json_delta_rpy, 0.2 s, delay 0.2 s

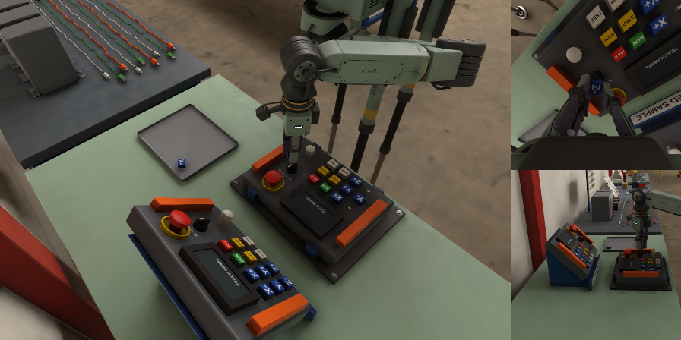R 541 185 113, 1 0 -100, 64 76 1, 19. Base. Camera 962 545 716, -41 -49 -77, -74 67 -3

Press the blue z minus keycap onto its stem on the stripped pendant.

{"arm": {"position": {"x": -21.7, "y": 50.7, "z": -0.1}, "rotation": {"roll": -0.1, "pitch": -0.1, "yaw": -14.9}, "grip": 0.00}}
